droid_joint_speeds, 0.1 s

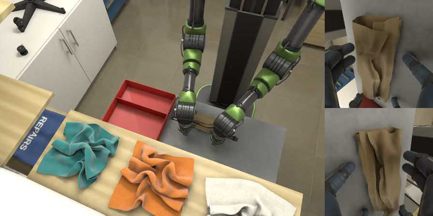R joints -13 7 80 -1 -81 -167, 429 -121 46, -56 1 -83, -83 -1 56, 79, tips 0 -49 146, 12 48 147, -12 47 147. L joints -23 11 75 2 -78 -157, 428 25 46, -56 -7 -82, 83 -4 -56, 80, tips 0 49 146, 12 -48 146, -12 -48 147. Torso joints 751. Base. Camera 951 33 1183, -42 -24 -88, -38 92 -8

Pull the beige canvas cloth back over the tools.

[-0.02, -0.03, 0.16, 0.00, -0.13, 0.02, 0.37, 0.000, 0.000, 0.000, 0.000, 0.000, 0.000, 0.000, 0.000, 0.000, 0.01, -0.04, 0.15, 0.00, -0.11, -0.01, 0.36, 0.000, 0.000, 0.000, 0.000, 0.000, 0.000, 0.000, 0.000, 0.000, 0.000, 0.000, 0.000, 0.00]
